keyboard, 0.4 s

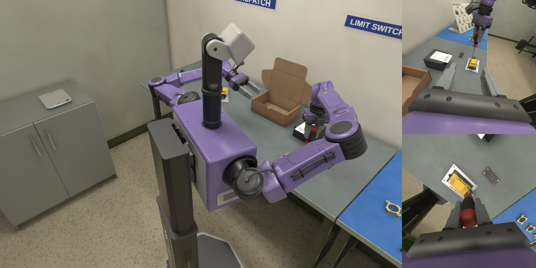R 456 744 919, 1 100 0, 100 -1 5, 30. L 240 682 1169, 70 34 -63, -67 0 -74, 58. Base. Camera 942, -1 62 78, 100 2 0

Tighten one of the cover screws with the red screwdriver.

R> d1 s2 e47 x10
